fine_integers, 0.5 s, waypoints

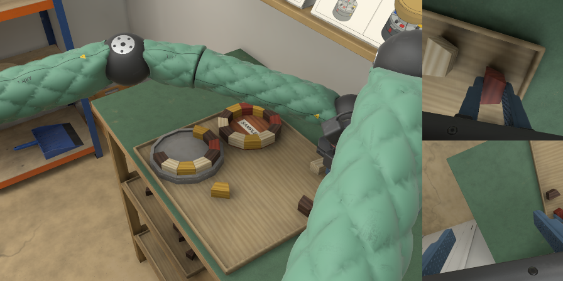R 835 -344 337, 0 0 -100, 0 100 0, 110. L 1008 -92 33, 0 0 -100, 18 -98 0, 27. Camera 451 -649 823, 29 70 -66, 91 -42 -4
83507,-34399,33668,3,-31399,-4,11000,100845,-9198,3318,31239,2883,-44,2672

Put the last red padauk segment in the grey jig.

83506,-34392,33676,10,-31393,-11,11000,99030,-6670,7911,31311,2439,-21,0
